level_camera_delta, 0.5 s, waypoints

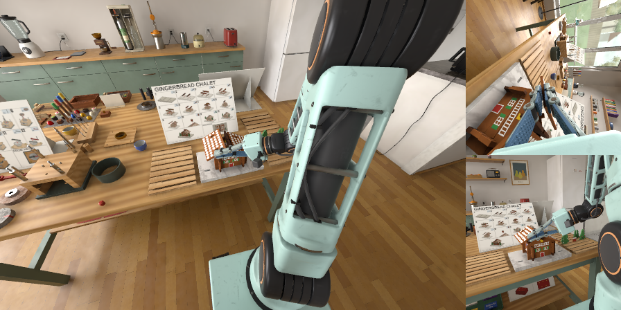R -52 442 432, -89 42 19, -44 -89 -14, 7. Base. Camera 1387, 0 72 70, 100 0 0

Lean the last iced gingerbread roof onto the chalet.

R502502501500500500493
